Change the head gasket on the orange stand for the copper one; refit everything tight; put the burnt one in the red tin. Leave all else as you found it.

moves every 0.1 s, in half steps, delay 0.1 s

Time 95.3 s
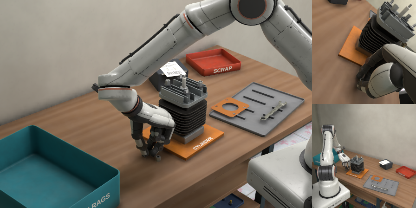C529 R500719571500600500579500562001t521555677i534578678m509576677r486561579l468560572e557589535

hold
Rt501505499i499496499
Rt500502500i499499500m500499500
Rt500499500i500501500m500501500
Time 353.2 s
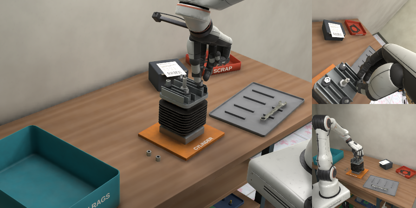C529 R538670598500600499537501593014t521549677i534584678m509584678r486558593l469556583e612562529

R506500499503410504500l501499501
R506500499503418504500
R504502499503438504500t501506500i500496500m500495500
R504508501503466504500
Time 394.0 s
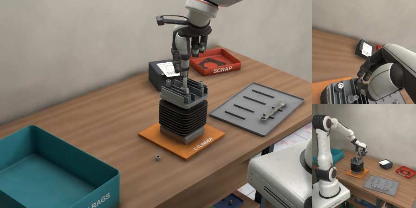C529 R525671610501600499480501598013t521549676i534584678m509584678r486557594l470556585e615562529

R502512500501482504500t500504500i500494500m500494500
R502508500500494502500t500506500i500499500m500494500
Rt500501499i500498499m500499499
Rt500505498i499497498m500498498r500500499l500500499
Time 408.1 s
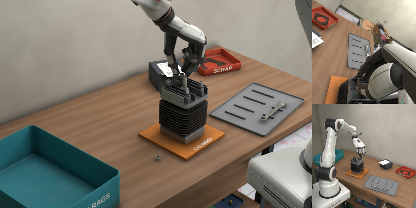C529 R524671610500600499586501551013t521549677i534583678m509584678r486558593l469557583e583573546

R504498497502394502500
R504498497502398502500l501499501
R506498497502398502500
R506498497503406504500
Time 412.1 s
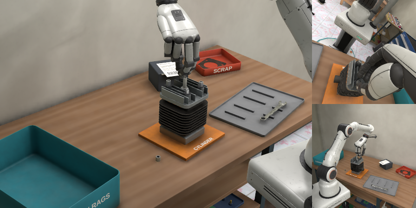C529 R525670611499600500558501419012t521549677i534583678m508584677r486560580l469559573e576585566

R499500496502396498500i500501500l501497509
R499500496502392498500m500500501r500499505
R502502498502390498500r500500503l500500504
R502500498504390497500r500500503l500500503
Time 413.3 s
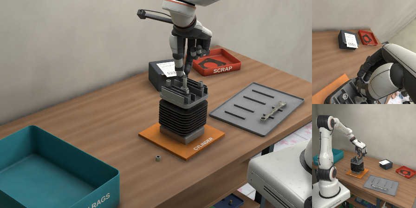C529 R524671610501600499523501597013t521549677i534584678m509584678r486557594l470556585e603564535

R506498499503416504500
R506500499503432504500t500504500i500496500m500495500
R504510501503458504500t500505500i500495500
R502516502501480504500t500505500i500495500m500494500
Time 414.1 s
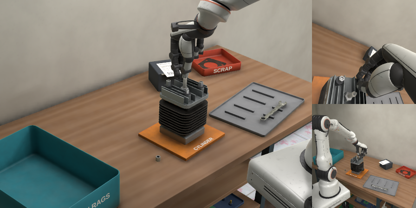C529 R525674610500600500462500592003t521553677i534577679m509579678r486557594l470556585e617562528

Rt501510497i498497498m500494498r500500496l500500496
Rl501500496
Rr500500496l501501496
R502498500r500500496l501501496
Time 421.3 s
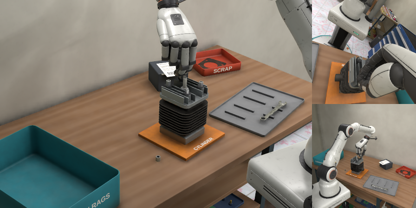C529 R524673613499600501535501406000t519556676i532568673m508568672r486556589l470556581e578586569

Ri502517505m502519508l500500503
Ri503519506m502522509r500500502
Ri503522507m503524510
R506504485i503524507m503526511l501500502
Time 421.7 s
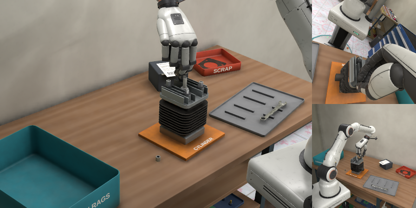C529 R524673613499600501535501406000t521550677i532570674m508571672r486557593l469555583e578586569

R508498485i503525507m503528511
R508490485498496498500i503526507m504529511
R504484489500490500500t500499500i501520504m503525507
R500470488500486500500t500494500i499499499m502522503
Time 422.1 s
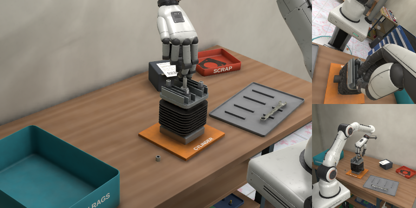C529 R524670612499600500538500407021t521550677i535598681m510588680r486557594l470555585e578585568

R496462478500480500500i499492497
R490468467500472500500t500496500i499490497m500511500
R485476458500466500500m499504500
R481486448500464498500m498496499
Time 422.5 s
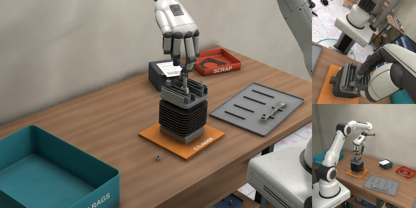C529 R523664607499600500552500415030t521545677i534589678m511604681r486557594l470555585e578584565

R480492441500464498500m498488498
R479496435500464500500m499486497
R479498435500464500500m500489498
R479498435500464500500
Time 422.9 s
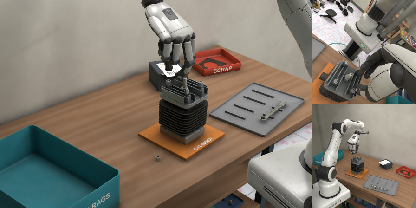C529 R518663594499600500574501432024t521545677i534589678m509592679r486557594l470555585e575581557

R479498437500464500500m500498499
R479498435500466500500
R479498435500466500500
R479502437500464500500
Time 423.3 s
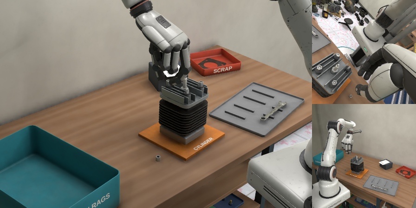C529 R512663578499600500591501458022t521545677i534589678m509588678r486557594l470555585e573579546

R482506442500464500500
R486516452500466500500
R490528463500464500500
R494542475500464500500
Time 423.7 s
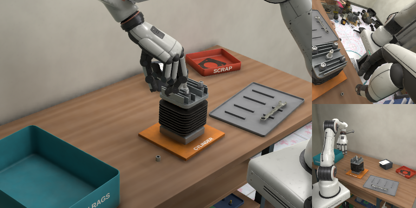C529 R508667568500600500599500484022t521545677i534589678m509589678r486557594l470555585e571578540

R498552486500464500500
R501562494498464500500
R502564498498466500500
R502564498500466502500
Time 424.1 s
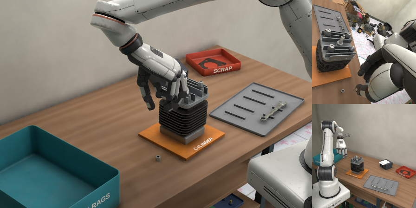C529 R507680566500600499599500512022t521545677i534589678m509589678r486557594l470555585e569579536

R502564498500464502500
R502566498500464502500
R502566500502464502500
R502562500502464502500
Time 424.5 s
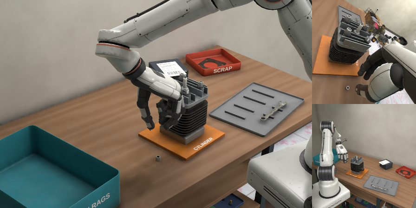C529 R507693565500600499594500535022t521545677i534589678m509589678r486557594l470555585e568580535

R504558499500466502500
R504552497500472502500
R502542498500476502500
R502526500500484500500
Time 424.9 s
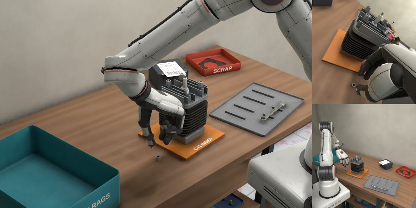C529 R507707565500600499581501558022t521545677i534589678m509589678r486557594l470555585e566581532

R504516501500490500500
R502508500
hold
hold
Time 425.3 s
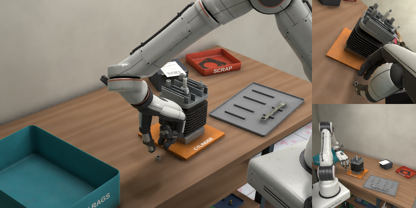C529 R507710565500600499579501562022t521545677i534589678m509589678r486557594l470555585e565581532

hold
hold
hold
R502498502
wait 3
R502504500500502500500
R504512499500506500500
R504524497500508500500
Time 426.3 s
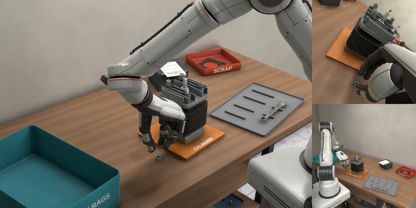C529 R507710565500600499579501561022t521545677i534589678m509589678r486557594l470555585e565581532

R502530498502510500500
R502530500500508500500
R502524500500504502500t500503500i500497500m500498500
R502518500t500505500i500495500m500495500
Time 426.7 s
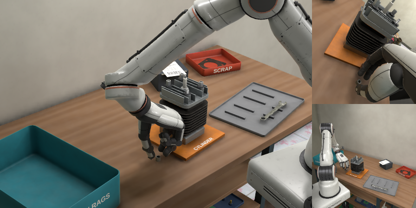C529 R507717565500600500583500556022t521545677i534588678m509589678r486557594l470555585e560585533

R502510500500500500500t500505500i500495500
R502504500t500505500i500495500m500495500
R502502500t500505500i500495500m500495500
Rt500504500i500495500m500495500
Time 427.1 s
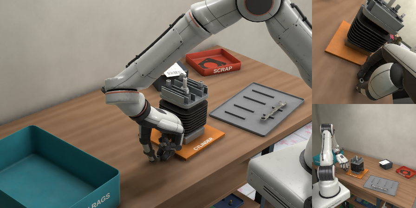C529 R507719565500600500583500555010t521551677i534582678m509583678r486557594l470555585e559586533

Rt500505500i500495500m500495500
Rt500500499i500494500m500499500
Rt500502500i500496500
Rt500505498i499498499m500498499r500500499l500500499
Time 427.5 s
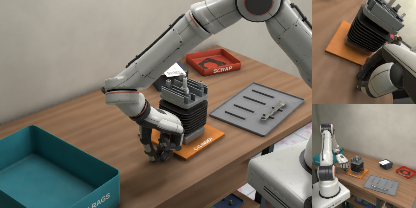C529 R507719565500600500583500555004t521553677i534578679m509579678r486557594l470555585e560586533

Rt501510497i499498498m499496498r500500496l500500497
Rt501509497l501501496
Rr500500496l501501496
R502498502i499496499m500496499r500500496l501501496
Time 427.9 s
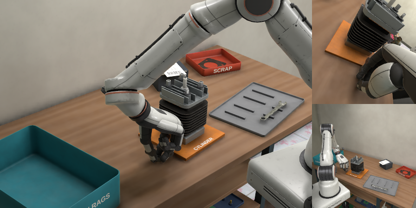C529 R507719565500600500583500555001t521555676i534578678m509579678r486557591l470556582e559586533

R502494502t500506499r500500496
R502484500500502500500r500501496l500501497
R502470500500504500500r500501496l500501497
R502452500500506500500
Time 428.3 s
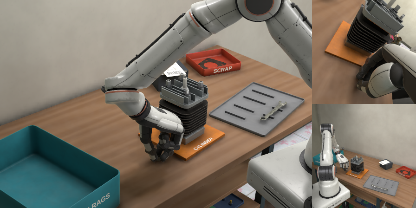C529 R507718565500600500584500555001t521555677i534577678m509578678r486557586l470557578e560586533

R502436500500508500500m500496498r499501496l500501497
R500418500500510500500t501507498l500501497
R500406500500512500500t501508497i499496498r499501497
R502400500500514500500t501509497i499495498m500495498r500502498l500501498
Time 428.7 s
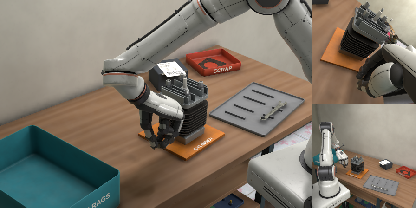C529 R507704565500600500587500550001t521555677i534577678m509578678r486558582l469558574e565581533

R502398500500514500500
R500398500500514500500t500509497r500502499
R500400500500514498500r499502499
R507408507500514498500
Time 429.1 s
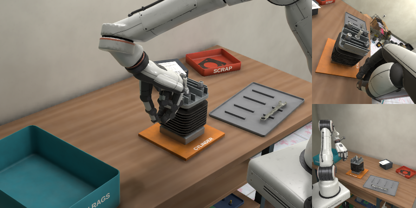C529 R507680565499600500592501540001t522555676i534577678m509578678r486560580l469559572e574575532

R517420515500514498500
R529438528500516498500
R542454544500516500500
R554474554500514500500
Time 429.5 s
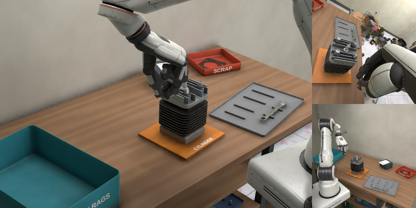C529 R511664569499600500596501529001t522555676i534577678m509578678r485561579l469559572e580572534

R561490563500514498500
R559504559502514498500
R551514550502514498500
R539520536502512498500
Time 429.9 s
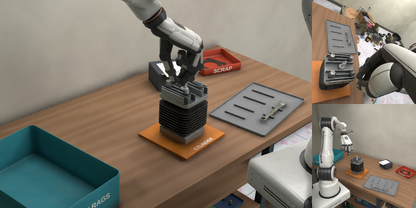C529 R522662580499600499598501520001t522555676i534577678m509578678r485561579l469559572e585570537

R522520523502510500500
R512518512500508500500
R507512505500506500500
R504508501
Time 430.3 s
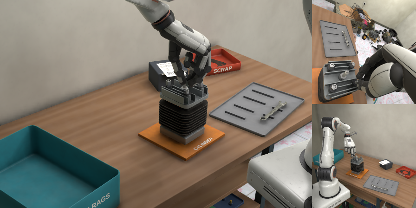C529 R527667586499600500599501513001t522555676i534577678m509578678r485561579l469559572e586570540

hold
hold
hold
R502500500
R502504500
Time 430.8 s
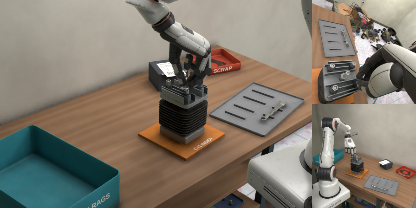C529 R527668586499600500599501511001t522555676i534577678m509578678r485561579l469559572e585570540

R502506500
R502508500
R502508500
R502510500
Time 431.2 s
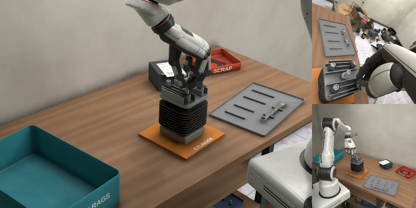C529 R527670586500600500599500511001t522555676i534577678m509578678r485561579l469559572e585571540

R502508500
R502508500
R502506500500500500500
R502504500
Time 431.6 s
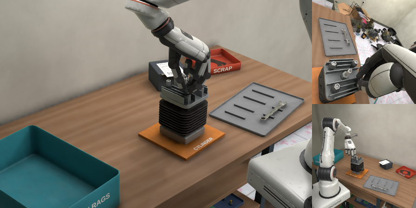C529 R527672586500600500599500511001t522556676i534577678m509578678r485561579l469559572e584571541

R502502500t500508498m500494497
hold
hold
R502500500500514500500
R504500499500530500500t500509497i498494498m499494497
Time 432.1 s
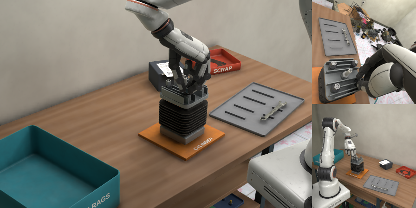C529 R527672586500600500599500511001t522556677i534577678m509578678r485561579l469559572e584571541

R504500499500544500500
R504500499500556500500
R504500501498578500500t500510497
R504500501498594502500t500507498i499496499m500496499
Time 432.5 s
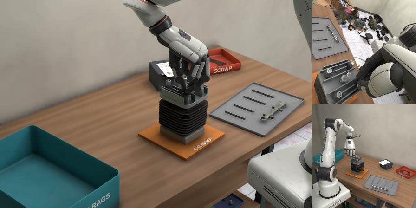C529 R527673587501600501596500473001t521555677i534577678m509577677r485561579l469559572e580574547

R504500501498586502500t500503499i500499499m500499499
R504498499498564502500t500499500i500501500m500501500
R504496499498536502500t500499500i500502500m500502500
R504492499498510502500t500498500i500502500m500502500
